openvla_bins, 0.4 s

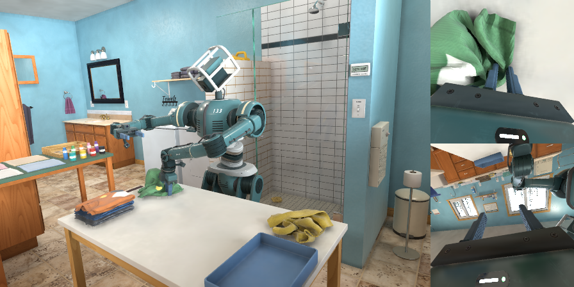R -398 -36 1446, 69 21 -70, 73 -17 67, 70. L -237 246 1483, -6 92 38, 49 36 -79, 19. Base. Camera 1382, -5 -98 -20

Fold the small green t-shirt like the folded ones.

128 128 128 128 128 128 163 127 127 130 128 128 128 32 128 128 128
